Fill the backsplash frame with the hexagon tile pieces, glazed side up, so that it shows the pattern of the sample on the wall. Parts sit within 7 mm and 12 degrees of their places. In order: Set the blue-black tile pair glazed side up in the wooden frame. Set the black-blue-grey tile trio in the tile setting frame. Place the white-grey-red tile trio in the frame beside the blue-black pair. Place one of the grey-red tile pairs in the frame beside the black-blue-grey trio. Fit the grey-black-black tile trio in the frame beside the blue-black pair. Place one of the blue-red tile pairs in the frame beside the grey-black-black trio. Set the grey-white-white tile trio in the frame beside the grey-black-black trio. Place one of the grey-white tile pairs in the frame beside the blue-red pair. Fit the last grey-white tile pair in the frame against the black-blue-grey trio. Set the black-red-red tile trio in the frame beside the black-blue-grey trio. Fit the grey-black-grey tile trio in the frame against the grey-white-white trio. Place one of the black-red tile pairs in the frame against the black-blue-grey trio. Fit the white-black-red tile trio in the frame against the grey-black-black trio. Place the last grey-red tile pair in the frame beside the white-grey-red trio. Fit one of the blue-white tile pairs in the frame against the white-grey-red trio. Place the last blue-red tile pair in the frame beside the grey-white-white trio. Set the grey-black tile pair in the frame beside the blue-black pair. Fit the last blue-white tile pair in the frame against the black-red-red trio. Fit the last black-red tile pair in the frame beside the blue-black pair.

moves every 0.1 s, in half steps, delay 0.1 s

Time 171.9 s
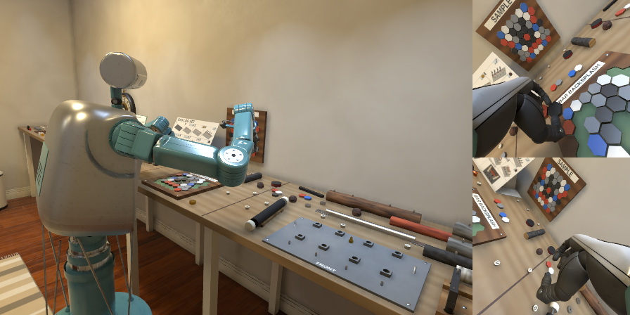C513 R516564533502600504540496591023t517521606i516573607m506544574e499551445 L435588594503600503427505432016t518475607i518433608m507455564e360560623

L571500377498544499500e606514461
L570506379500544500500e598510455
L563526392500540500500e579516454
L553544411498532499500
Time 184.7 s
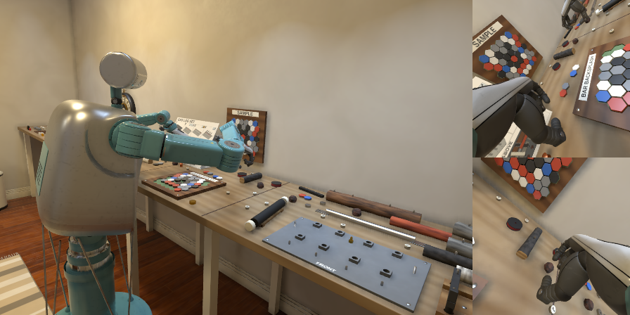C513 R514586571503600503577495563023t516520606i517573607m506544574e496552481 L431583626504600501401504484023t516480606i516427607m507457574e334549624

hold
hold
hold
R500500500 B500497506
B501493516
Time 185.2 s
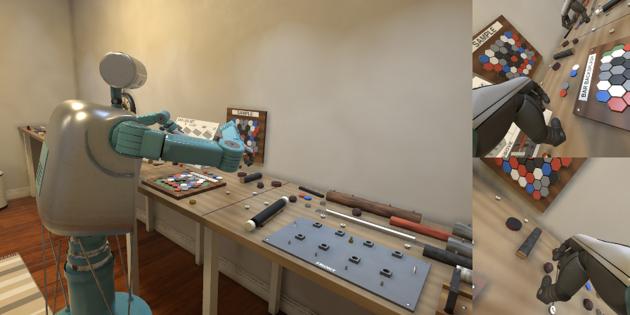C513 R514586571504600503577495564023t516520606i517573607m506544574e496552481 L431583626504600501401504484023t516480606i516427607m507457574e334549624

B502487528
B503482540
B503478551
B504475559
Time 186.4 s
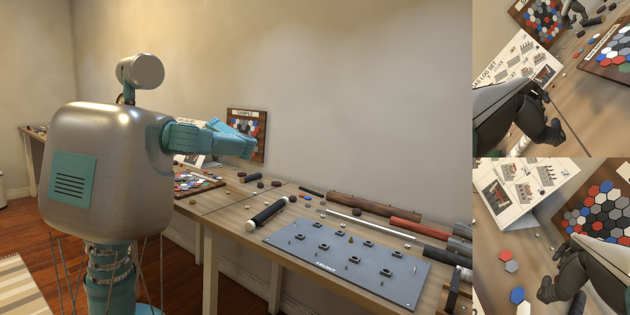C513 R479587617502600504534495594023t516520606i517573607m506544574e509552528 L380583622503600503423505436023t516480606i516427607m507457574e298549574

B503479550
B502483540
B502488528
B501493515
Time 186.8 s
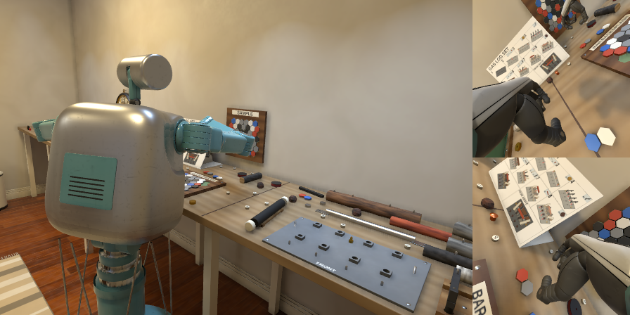C513 R466586625501600504520495598023t516520606i517573607m506544574e508552543 L367583616503600503433505426023t516480606i516427607m507457574e293549555

hold
hold
hold
hold
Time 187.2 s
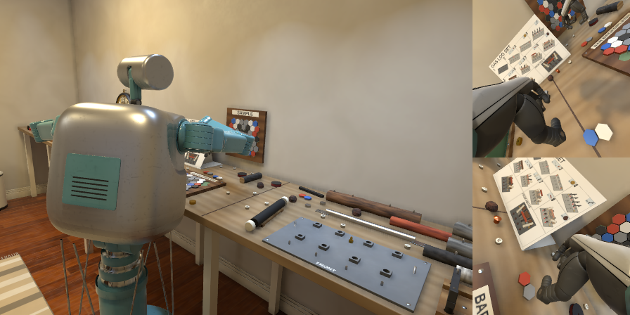C513 R465586626501600505519495598023t516520606i517573607m506544574e508552546 L366583616503600503435505425023t516480606i516427607m507457574e292549552

hold
R500502500
R497506501
R497526501
R497546503
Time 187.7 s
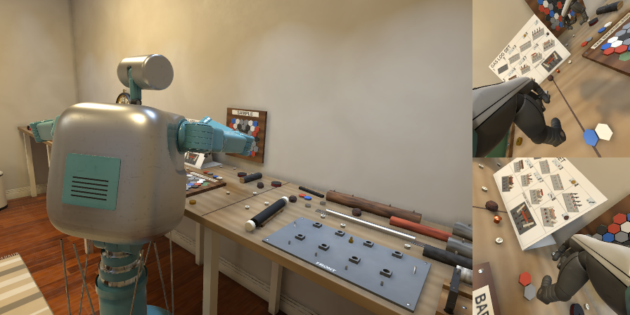C513 R464587626501600505519495598023t516520606i517573607m506544574e508552546 L366583616503600503435504425023t516480606i516427607m507457574e292549552

R497562503
R497566501500498500500
R498550499
R500528500500500500500
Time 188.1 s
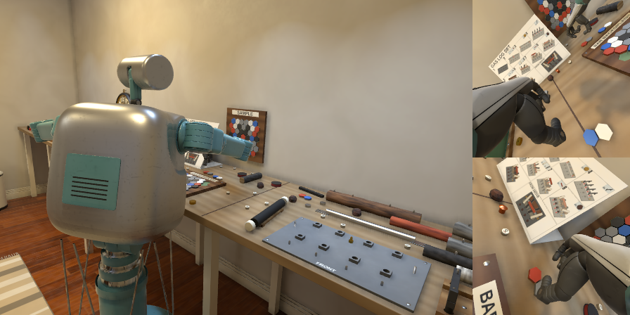C513 R464600627501600504518496598023t516520606i517573607m506544574e507558545 L366583616503600503435504425023t516480606i516427607m507457574e292549552

hold
R500504500
hold
hold
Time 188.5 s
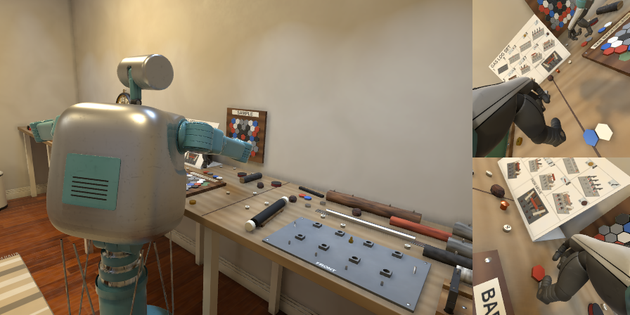C513 R464603627501600504518496598023t516520606i517573607m506544574e507560544 L366583616503600503435504425023t516480606i516427607m507457574e292549552

hold
R500510500
R498522499
R498532499
R500532500
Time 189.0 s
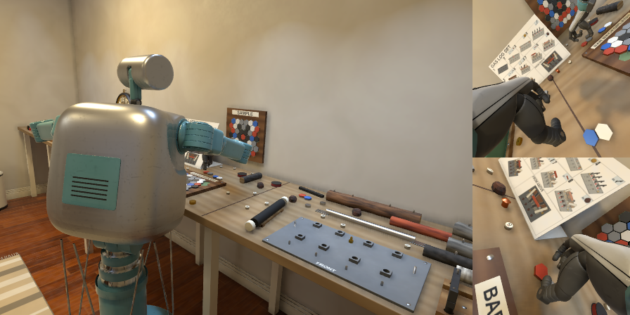C513 R463606627501600504518496598023t516520606i517573607m506544574e506561544 L366583616503600503435504425023t516480606i516427607m507457574e292549552

R500528500
R500522500t500503500i500497500e501504498
R500512500t501505500i501495500
R500504500
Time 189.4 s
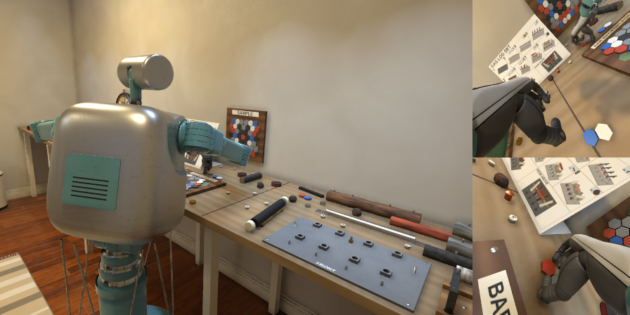C513 R464611627501600504518496598021t516522606i517572607m506544574e506563544 L366583616503600503435504425023t516480606i516427607m507457574e292549552

Ri501495500
Rt500502500i500495500
Rt500499500i500499500
Rt500504499i501496498m500500497
Rt501508497i502492496
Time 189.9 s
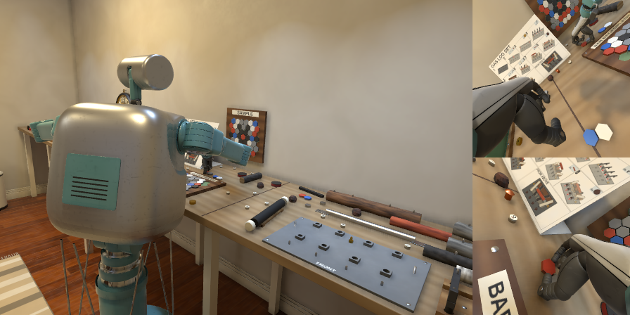C513 R463611627501600504518495598016t517524606i517567608m506544574e506563544 L366583616503600503435504425023t516480606i516427607m507457574e292549552

Rt500509497i501491496m500500497
Rt501511497i501489496m500500497
R500500500m500500497
R500498500t501511496m500500497
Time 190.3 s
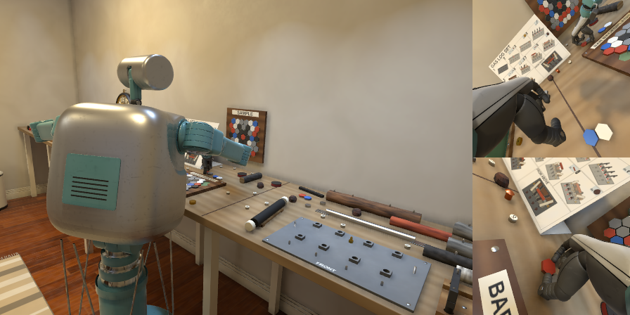C513 R463611627501600504518496598015t517525606i517567608m506544570e506563544 L366583616503600503435504425023t516480606i516427607m507457574e292549552

R500490500m500500497
R500478500
R498452499500498500500m500500497
R496430494500494500500
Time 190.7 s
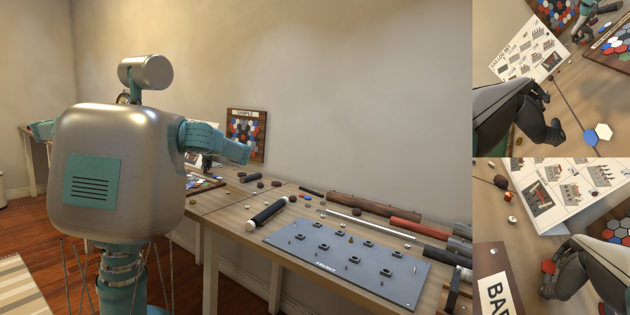C513 R463609627501600504518496598015t517525607i517567608m506544567e506562544 L366583616503600503435504425023t516480606i516427607m507457574e292549552

R483426483500480500500m500500497
R468442468500464500500
R447466449500442500500e529482486
R432486432498426499500m500501499
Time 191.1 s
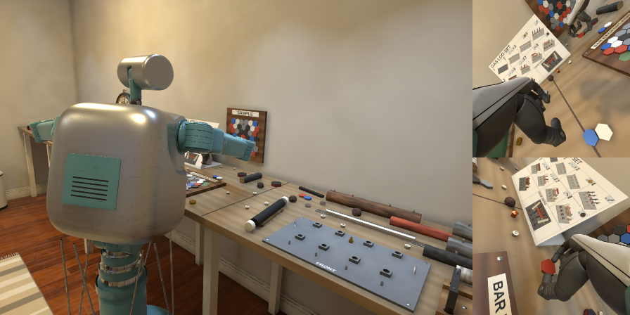C513 R460595623500600505504495600015t517525607i517567608m506544563e510557543 L366583616503600503435504425023t516480606i516427607m507457574e292549552

R424496422498416499500
R420500420499410502500
R419502418499410502500
R417502417497410501500
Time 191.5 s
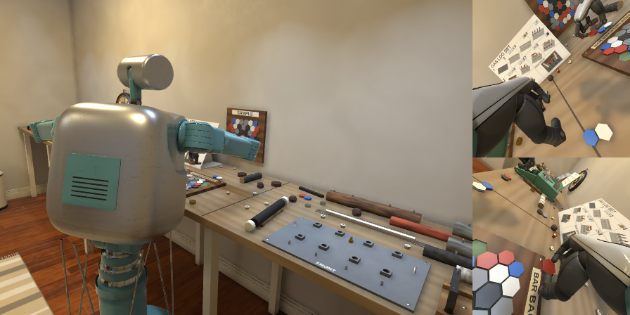C513 R444593607498600504447496585016t517525607i517567608m506545562e515556540 L366583616503600503435504425023t516480606i516427607m507457574e292549552

R415502416497408501500
R415500416497408501500
R417500417497410501500
R418502420497412501500e439504534
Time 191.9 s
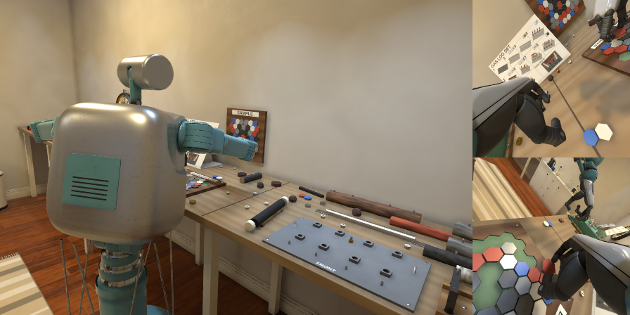C513 R427593589496600502406496534016t517525607i517567608m506545562e510558543 L366583616503600503435504425023t516480606i516427607m507457574e292549552

R426510427499420502500
R440518439500434500500
R459536458500456500500
R477546476500474500500
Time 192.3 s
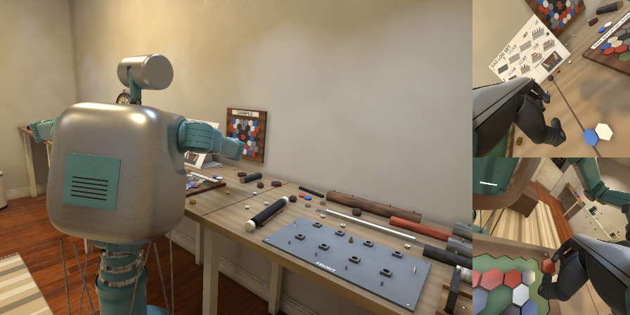C513 R411595574496600499403496477016t517525607i517567608m506545562e497560549 L366583616503600503435504425023t516480606i516427607m507457574e292549552

R491542490
R497526497
R500512500500500500500
hold
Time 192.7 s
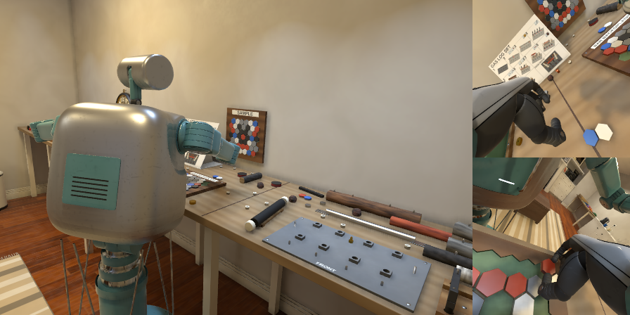C513 R408603570496600499406496466016t517525607i517567608m506545562e494564549 L366583616503600503435504425023t516480606i516427607m507457574e292549552

hold
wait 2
R500502500
R500506500500498500500
R500510500
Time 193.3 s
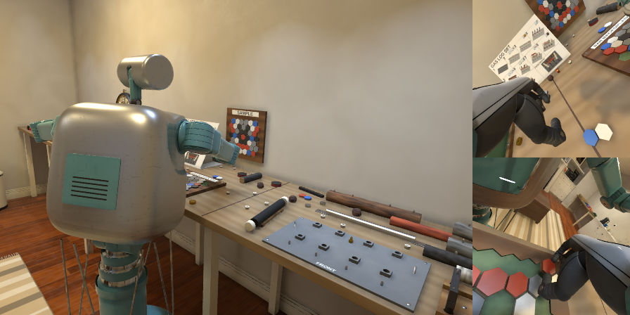C513 R408604571496600499406496466016t517525607i517567608m506545562e494565549 L366583616503600503435504425023t516480606i516427607m507457574e292549552

R500510500
R500508500
Rt500509497i501492497
R500502500t500503499i500497499
